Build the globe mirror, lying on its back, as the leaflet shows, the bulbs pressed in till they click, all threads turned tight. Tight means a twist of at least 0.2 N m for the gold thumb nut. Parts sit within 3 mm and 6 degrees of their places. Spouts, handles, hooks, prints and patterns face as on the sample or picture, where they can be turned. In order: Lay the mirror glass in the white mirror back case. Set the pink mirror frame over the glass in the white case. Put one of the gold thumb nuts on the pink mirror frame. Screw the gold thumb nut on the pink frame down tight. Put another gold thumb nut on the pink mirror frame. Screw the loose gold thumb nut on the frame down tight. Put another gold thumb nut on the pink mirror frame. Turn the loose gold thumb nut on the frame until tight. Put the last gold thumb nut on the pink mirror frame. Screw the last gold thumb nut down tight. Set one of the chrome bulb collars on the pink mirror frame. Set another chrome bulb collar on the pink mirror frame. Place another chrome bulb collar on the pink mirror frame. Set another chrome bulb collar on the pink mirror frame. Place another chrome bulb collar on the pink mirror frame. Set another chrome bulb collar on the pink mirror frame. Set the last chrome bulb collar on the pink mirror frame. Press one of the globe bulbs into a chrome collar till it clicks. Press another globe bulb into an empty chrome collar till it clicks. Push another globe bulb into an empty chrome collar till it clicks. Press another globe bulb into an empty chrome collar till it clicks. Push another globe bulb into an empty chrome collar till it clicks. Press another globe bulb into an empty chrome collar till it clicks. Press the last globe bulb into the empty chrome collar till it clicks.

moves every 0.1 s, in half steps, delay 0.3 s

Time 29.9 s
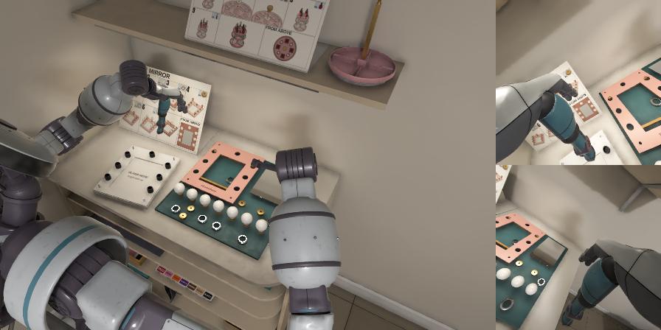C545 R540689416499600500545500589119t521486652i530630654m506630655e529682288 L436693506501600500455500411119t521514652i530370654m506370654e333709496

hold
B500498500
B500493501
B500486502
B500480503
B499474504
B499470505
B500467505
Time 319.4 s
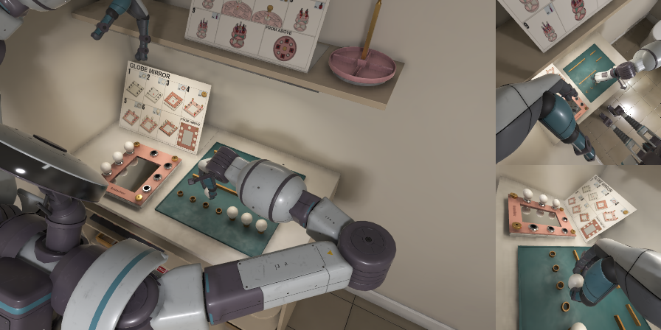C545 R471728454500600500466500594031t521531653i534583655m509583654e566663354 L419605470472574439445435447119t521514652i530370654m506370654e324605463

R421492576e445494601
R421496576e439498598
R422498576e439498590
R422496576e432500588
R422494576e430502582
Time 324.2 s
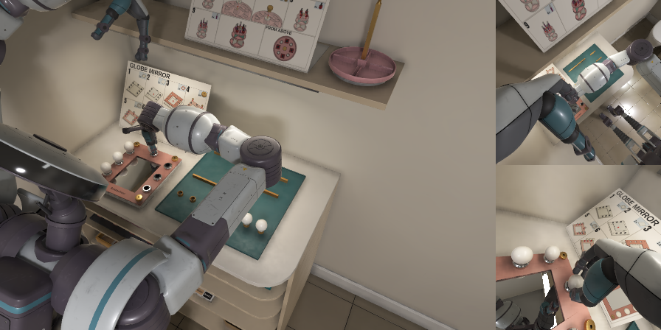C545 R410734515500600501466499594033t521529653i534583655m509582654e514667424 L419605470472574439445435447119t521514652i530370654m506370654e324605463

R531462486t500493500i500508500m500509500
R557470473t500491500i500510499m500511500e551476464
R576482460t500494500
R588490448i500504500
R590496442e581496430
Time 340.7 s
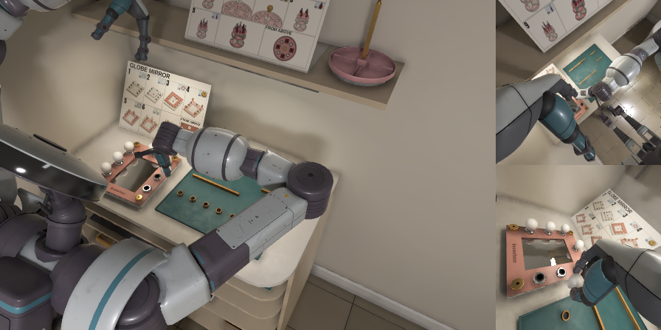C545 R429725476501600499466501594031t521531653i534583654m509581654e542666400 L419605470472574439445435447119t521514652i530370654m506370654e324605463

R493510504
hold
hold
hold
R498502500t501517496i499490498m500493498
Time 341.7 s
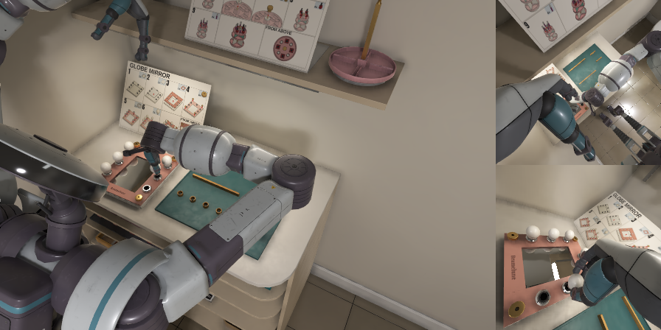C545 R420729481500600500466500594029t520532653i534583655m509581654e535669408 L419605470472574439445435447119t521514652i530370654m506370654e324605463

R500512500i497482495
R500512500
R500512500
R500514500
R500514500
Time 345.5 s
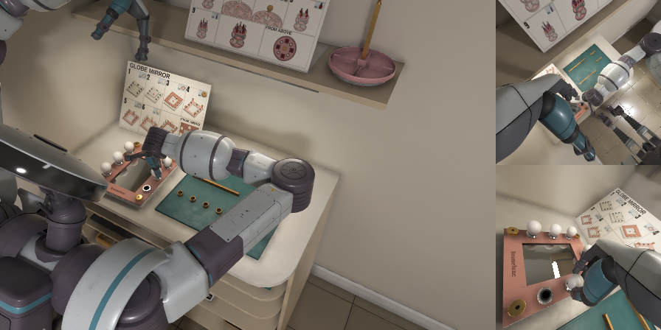C545 R420734481500600500466500594029t519532653i534582655m508580654e534672408 L419605470472574439445435447119t521514652i530370654m506370654e324605463

R500486500500502500500i500501499m500501499
R502476500t500498500i500503500m500503500e500480500
R513466493t501495500i499507500m500507500e512472489
R528462482t502492500i499509500m501510500e525474475
R554470468t502492500i499509500m501511500e547482451
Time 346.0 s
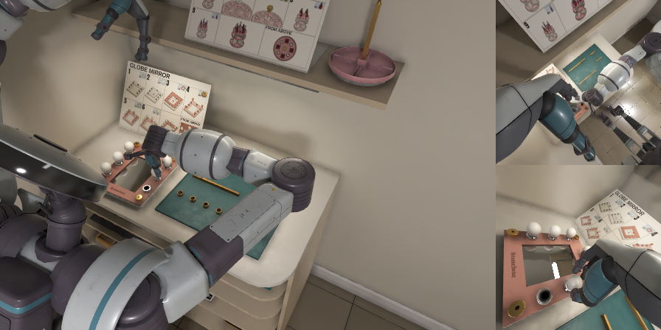C545 R420732481500600500466500594032t519530653i535583655m508581654e535672408 L419605470472574439445435447119t521514652i530370654m506370654e324605463

R575482456498498500500t501495500e559490431
R590490450e567494415
R594496447i499501500e570496403
R594498447e567500398
R594498447e561500393
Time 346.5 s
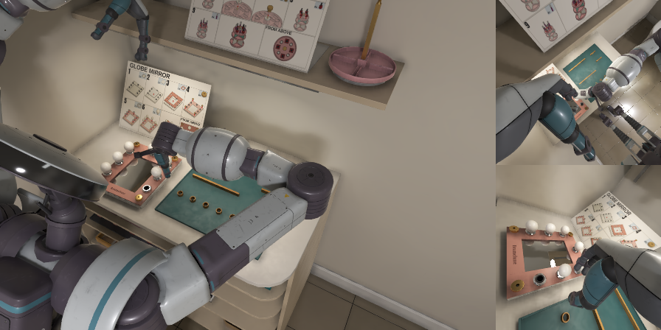C545 R433724474500600500465500594054t521521653i534595655m509595654e544666398 L419605470472574439445435447119t521514652i530370654m506370654e324605463

R593502445e556500388
R594500447500498498500e549500386
R594502447e542500384
R594504447e534502384
R594502447498500500500e530500377
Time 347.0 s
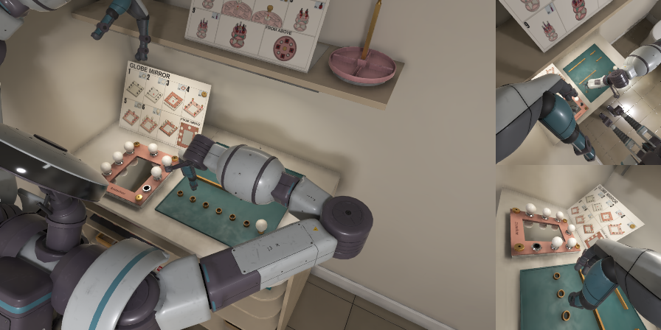C545 R458723459500600501465499594055t521520653i533595655m509595654e561666370 L419605470472574439445435447119t521514652i530370654m506370654e324605463

R593506445e520504379
R594504447e514504379
R594506447e508504380
R594506447498498499500e503504384
R592508447e495508394
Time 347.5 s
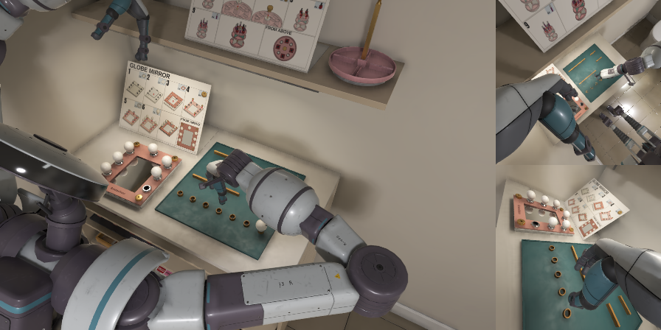C545 R484724444500600501464499593055t521520653i533595655m509595654e570667337 L419605470472574439445435447119t521514652i530370654m506370654e324605463

R589508452e492502399
R581512454
R567512462500500500500
R552514470
R534518481
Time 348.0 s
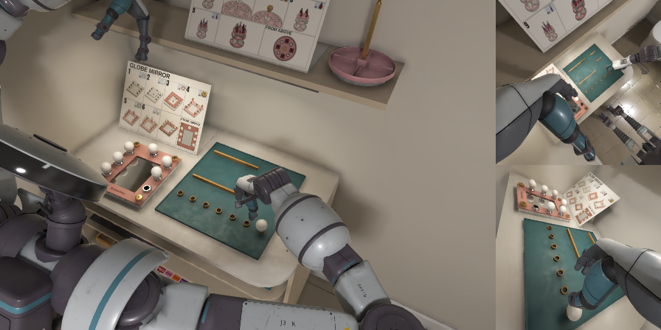C545 R509727430500600500463500593055t521520653i533595655m509595654e570668306 L419605470472574439445435447119t521514652i530370654m506370654e324605463

R520516491
R510512498
hold
hold
hold
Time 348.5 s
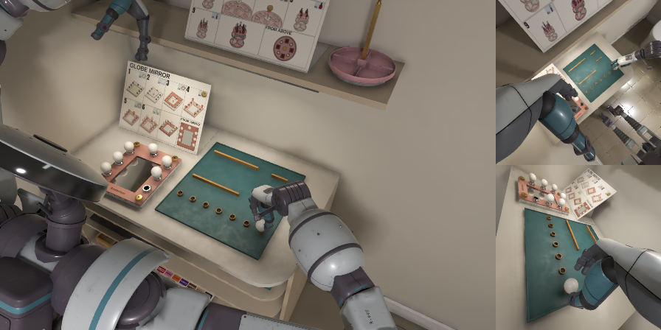C545 R519730424500600501463499593055t521520653i533595655m509595654e567669293 L419605470472574439445435447119t521514652i530370654m506370654e324605463

R498508500500498500500
R499516502
R501524504498500500500
R501526504
R499524502
R498520500t500502500i500498500m500499500
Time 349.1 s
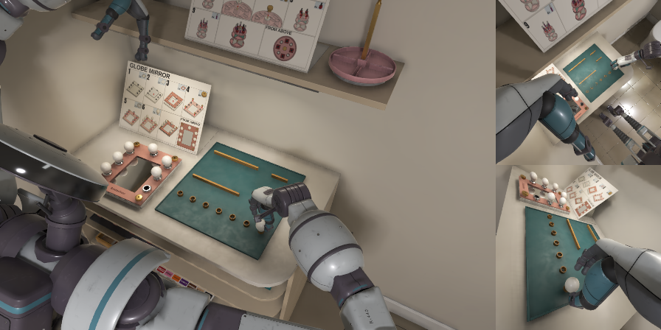C545 R519732424500600500462500593055t521520653i533595655m509595654e567670293 L419605470472574439445435447119t521514652i530370654m506370654e324605463

R500512500t500505500i500494500m500495500
R500506500t500509500i500491500m500492500
R500504500t500511500i500490500m500490500
R500502500t500510500i500490500m500490500
Rt500509500i500494500m500496500
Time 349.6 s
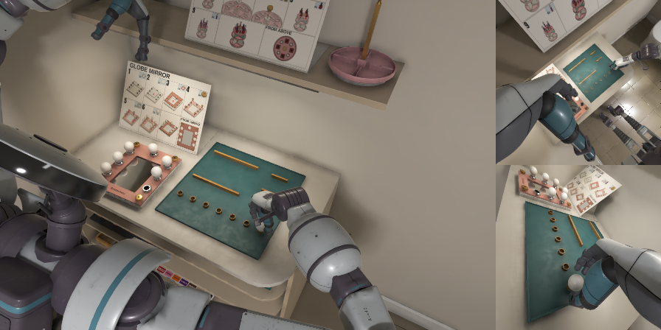C545 R519738424500600499462500593051t521522653i533593655m509594654e568671295 L419605470472574439445435447119t521514652i530370654m506370654e324605463

Rt500499500i500498499m501500500
Rt501504499i500496499m500499499
Rt502509497i499494498m500496498
Rt502514496i499493498m499494498
Rt502511498m500496499
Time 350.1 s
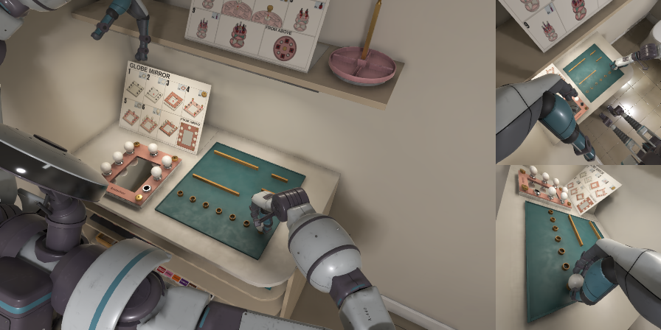C545 R519738424500600500462500593033t521531654i534584655m509584655e568671295 L419605470472574439445435447119t521514652i530370654m506370654e324605463

R500498500t502511498i499492498m500495499
R500492500
R500482500t501512498
R494468501
R485458506t501513497
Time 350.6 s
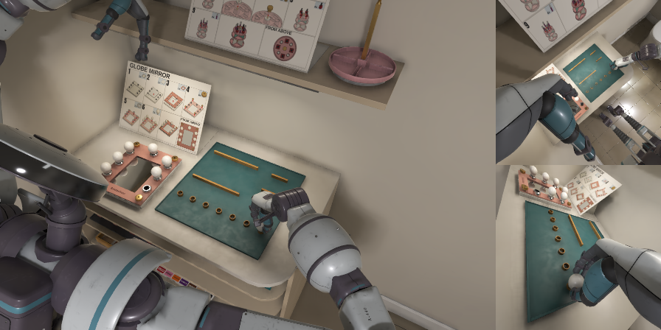C545 R519738424500600500462500593031t521531653i534583655m509583654e568671295 L419605470472574439445435447119t521514652i530370654m506370654e324605463

R458462515
R432474526t502514497e512488555
R412482535i499492498m500495498
R400486538
R396492539
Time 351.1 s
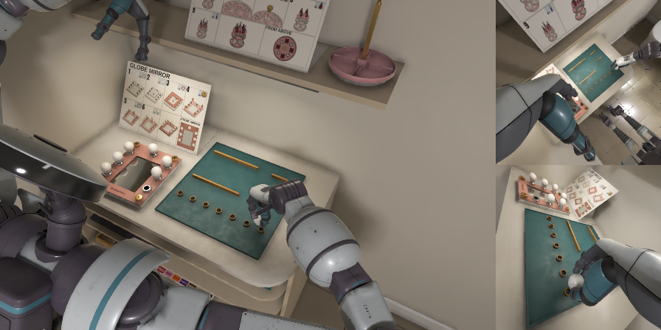C545 R515730426500600500463500593031t521532653i534583655m509582654e568670297 L419605470472574439445435447119t521514652i530370654m506370654e324605463

R396490539e504494611
R396492539e500492614
R395492540e490494622
R396494539e486496621
R396494539e475496626
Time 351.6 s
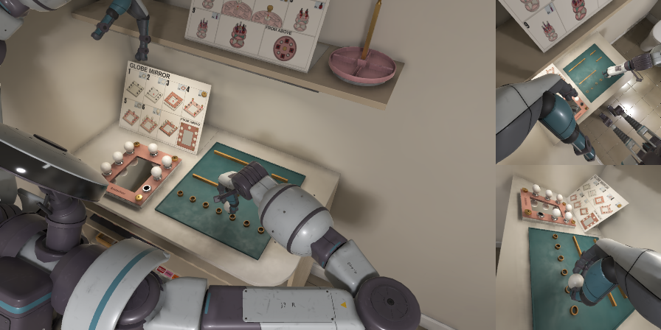C545 R489727436500600499463501593031t521532653i534583655m509582654e571668323 L419605470472574439445435447119t521514652i530370654m506370654e324605463

R396500537e467500628
R397494541e460498626
R396496539e455498621
R396498539e446500619
R395498540e439500617
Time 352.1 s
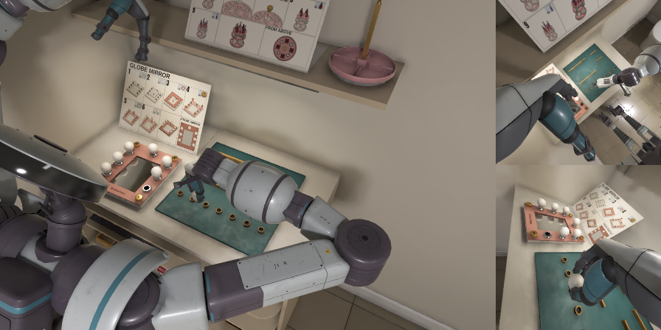C545 R461725447500600499462501593031t521532653i534583655m509582654e566667357 L419605470472574439445435447119t521514652i530370654m506370654e324605463

R396500539e430502613
R402502538e431502600
R411504533e435504585
R425504528e443506568
R440508522e452508554
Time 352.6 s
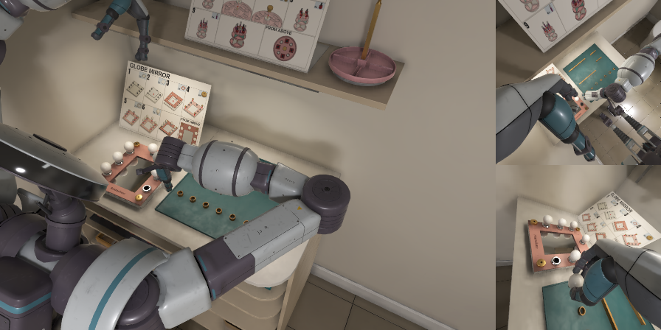C545 R435725457500600499462501593031t521532653i534583655m509582654e550666390 L419605470472574439445435447119t521514652i530370654m506370654e324605463

R460514514
R478514510
R491510504
hold
hold
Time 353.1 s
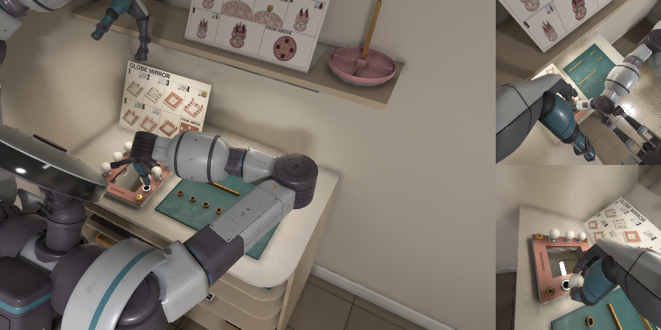C545 R414727465500600499462501593031t521532653i534583655m509582654e535668408 L419605470472574439445435447119t521514652i530370654m506370654e324605463

hold
R500502498502500500500t502518496i498490498m499493498
R500506498t503531490i497483495m499487495
R500510500502500501500t505541484i497478493m499482493
R500512500
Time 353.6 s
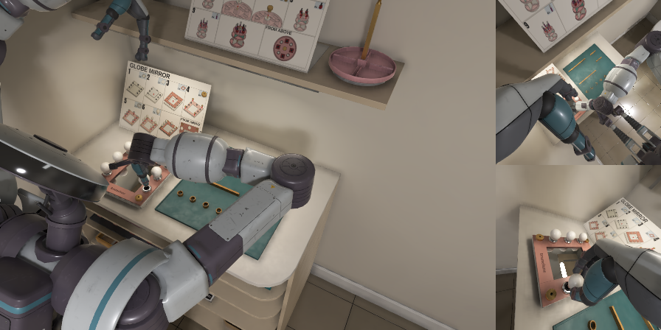C545 R412728465500600499462501593031t521532653i534583655m509582654e534669409 L419605470472574439445435447119t521514652i530370654m506370654e324605463

R500514500500500500500t505541484i497476493m499481493
R500514500i497476492m499481492
R500514500t505540484
R500512500t505538486i496478493m500483493
R500514500t504535487i496480493m500485494
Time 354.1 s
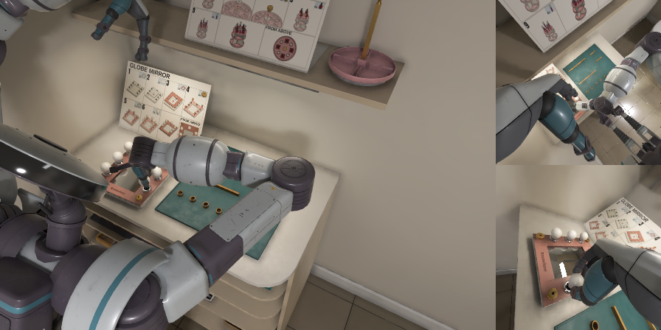C545 R412731465500600501462499593028t521534653i534583655m509582654e534671408 L419605470472574439445435447119t521514652i530370654m506370654e324605463

R500518500t504533489i496481494
R500520500t504531489m500486495e500508500
R500528500t504531490i497482494m500487495e498510500
R500534500t503530490i497482495
R500538500t504534488i497481494m499485494
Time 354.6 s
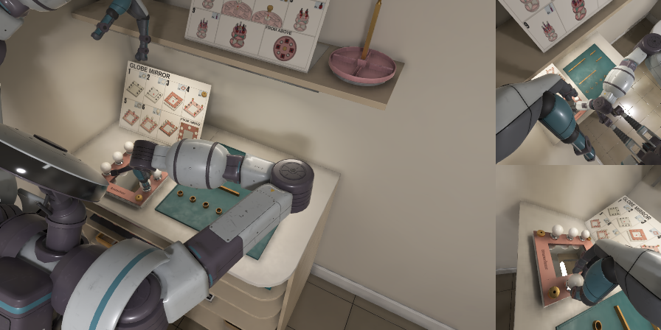C545 R412734465500600501462499593028t521533653i535582655m509581654e534673408 L419605470472574439445435447119t521514652i530370654m506370654e324605463

R500538500t505537487i497480494m499484494
R500538500t505540486i497478493m499483494
Rt505541485m500482493
hold
hold
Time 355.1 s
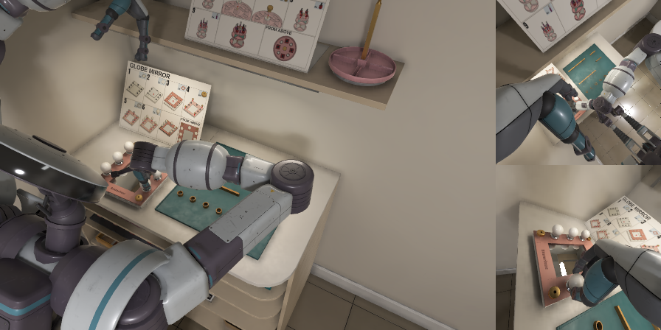C545 R412734465500600502462498593028t520532652i534582655m508580653e534673408 L419605469472574439445435447119t521514652i530370654m506370654e324605463

R500526500
R500512500t504532490i496483495m500486495
R500504500t501511498i499494499m500495499
R500496500t500499500i501500500m500500499
R500496500500498500500i500501500m500501500
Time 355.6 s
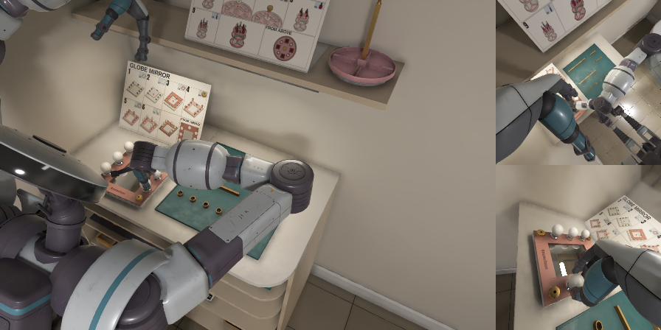C545 R412734465500600501463499593028t520532652i535581655m509581653e534673409 L419605470472574439445435447119t521514652i530370654m506370654e324605463

hold
Rt500500499i499501500m500501500
R500498500t500498500i500503500m500503500
R500488500t500494500i500508499m500508500
R500474500t501498500i499504499m500504500e502478500
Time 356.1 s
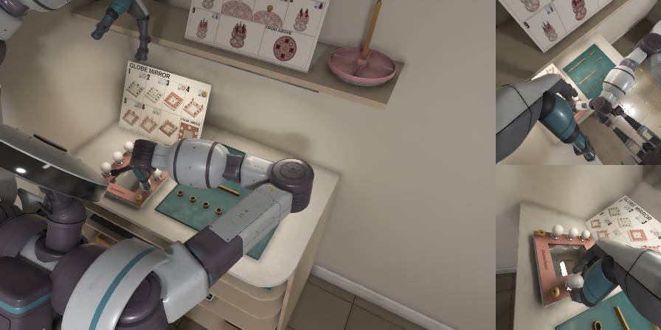C545 R412734465500600501462500592032t520530653i535583655m509582654e534673409 L419605470472574439445435447119t521514652i530370654m506370654e324605463

R500460498t501497501i499504500m500505501e502466500
R495448497t501495500i499505500m500506500
R473444492t501492500i499508500m500509500
R448442489t500490500i499510500m500511500
R428448486t500489500i500511500m500511500e442456546
